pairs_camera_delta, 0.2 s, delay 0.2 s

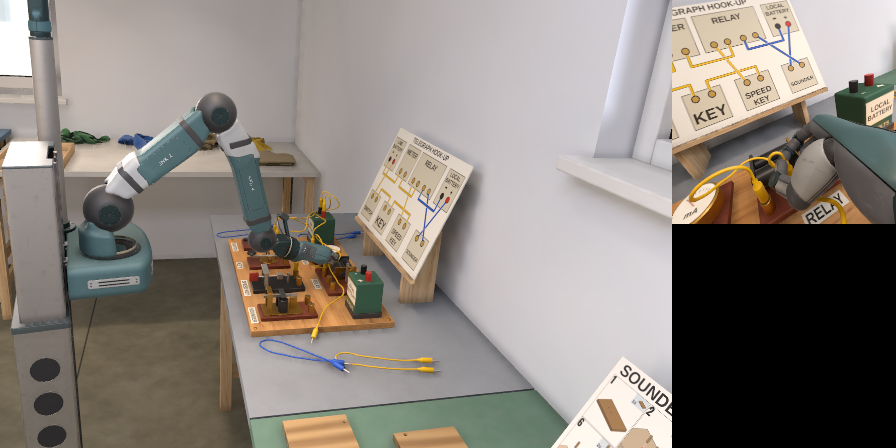R -20 101 1743, 34 27 90, 90 19 -40, 0, tips 20 38 105, 20 48 108, 7 45 64. Base. Camera 755, 7 -94 -33

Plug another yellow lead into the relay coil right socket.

position x=-1 y=+3 z=+0 rotation rx=+0.7 ry=+0.0 rz=+0.2 grip=+10 thumb thumb_x=-2 thumb_y=-10 thumb_z=+3 index index_x=-2 index_y=+18 index_z=+0 middle middle_x=+0 middle_y=-1 middle_z=+6 | base forward=+0 left=+0 turn_left=-0.1
